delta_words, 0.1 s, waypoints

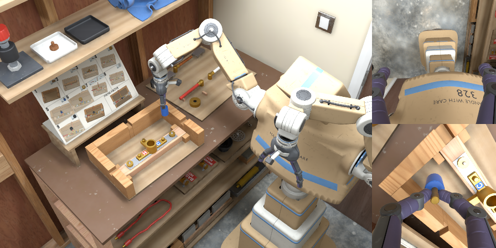R -154 1258 1280, 1 100 1, -1 1 -100, 7, tips 0 -11 146, 0 12 146. L 255 1051 748, 0 100 0, -72 0 70, 126, tips 0 75 146, 0 -74 147. Base. Camera 1446, -3 74 68, 100 4 0

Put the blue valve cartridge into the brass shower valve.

R left 47 near 128 tipnear 1 cw 1 close 7t500510496i500485494 L right 0 tipaway 0 B499500500
